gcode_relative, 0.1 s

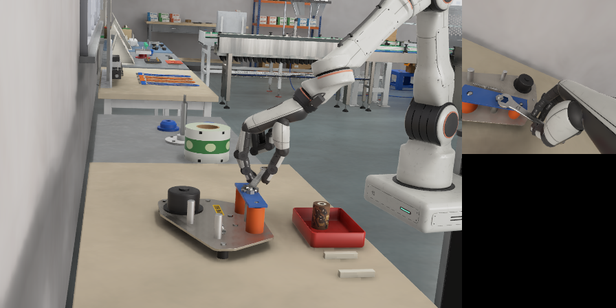R 610 112 950, 6 0 -100, 84 -54 5, 11, tips 22 52 175, 34 85 178, 9 84 178, -14 61 79, -31 60 72. Base. Camera 1187 1467 1347, -34 -91 -23, -94 33 6

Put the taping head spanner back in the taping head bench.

G91 G1 X-0.5 Y-2.0 Z-0.1 A0.0 B0.0 C0.0 S0.0
